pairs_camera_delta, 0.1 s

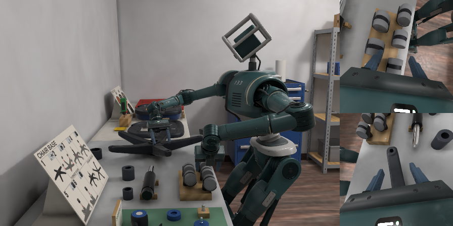R -41 148 1619, 22 84 -49, -95 8 -30, 70. L 152 222 1272, 1 69 72, 100 -2 0, 71. Base. Camera 1326, -3 -98 -20

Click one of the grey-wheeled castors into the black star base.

R: position x=+3 y=+0 z=-3 rotation rx=-0.2 ry=+0.2 rz=+0.1 | L: position x=+1 y=+0 z=-3 | base forward=+0 left=+0 turn_left=+0.0
